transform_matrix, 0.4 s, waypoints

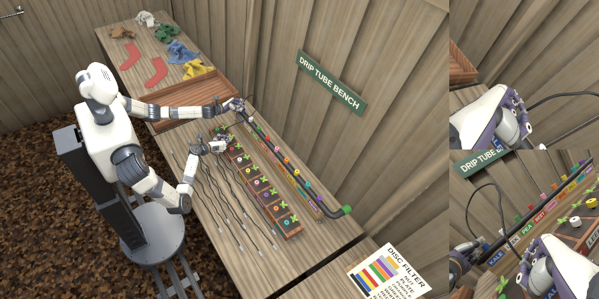R 600 30 917, 71 65 -27, 68 -74 1, 0, tips 18 36 105, 19 57 107, 6 45 63, -10 43 56, -22 42 51. L 774 105 999, 73 -65 -19, -66 -75 2, 0, tips 19 -37 105, 19 -58 108, 6 -45 63, -10 -43 56, -22 -42 50. Base. Camera 95 -919 2204, 28 53 -80, 88 -48 -1
right matrix: 0.188 0.676 0.713 0.600 0.191 -0.737 0.648 0.030 0.964 0.014 -0.267 0.917; gripper: 0.000; thumb: 0.018 0.036 0.105; index: 0.019 0.057 0.107; middle: 0.006 0.045 0.063; ring: -0.010 0.043 0.056; little: -0.022 0.042 0.051
left matrix: 0.156 -0.660 0.735 0.774 -0.113 -0.751 -0.650 0.105 0.981 0.019 -0.192 0.999; gripper: 0.000; thumb: 0.019 -0.037 0.105; index: 0.019 -0.058 0.108; middle: 0.006 -0.045 0.063; ring: -0.010 -0.043 0.056; little: -0.022 -0.042 0.050
base: 0.000 0.000 0.000

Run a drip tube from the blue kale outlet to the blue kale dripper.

right matrix: 0.198 0.675 0.710 0.600 0.190 -0.737 0.648 0.029 0.961 0.006 -0.275 0.921; gripper: 0.004; thumb: 0.018 0.033 0.106; index: 0.019 0.060 0.108; ring: -0.011 0.044 0.055
left matrix: 0.168 -0.658 0.734 0.775 -0.111 -0.752 -0.649 0.107 0.980 0.028 -0.199 1.003; gripper: 0.003; thumb: 0.018 -0.034 0.106; index: 0.018 -0.061 0.109; ring: -0.010 -0.043 0.055
